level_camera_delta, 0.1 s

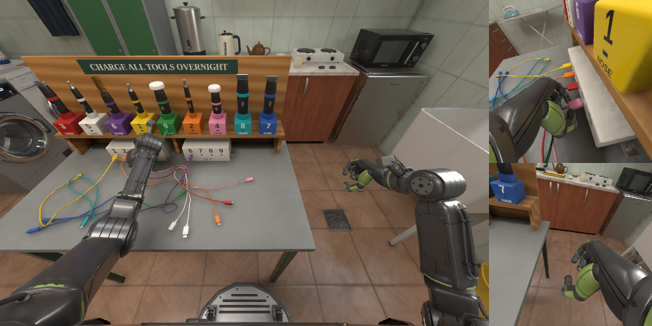R 337 442 346, -43 89 17, 28 -5 96, 17, tips 17 25 107, 17 69 107, 6 44 74, -10 40 66, -21 39 60. L -446 524 523, -8 90 42, 99 4 12, 5, tips 15 -32 107, 18 -60 108, 7 -45 63, -10 -43 56, -22 -42 51. Base. Head 0 46. Camera 556, 0 72 70, 100 0 0

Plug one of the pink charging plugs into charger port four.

R500500500500500500501t500500500i500500500m500500499r500500500l500500499 L499499506501499500495t506480490i504519488m500501501r500500500l500500500 B500500500 E499500
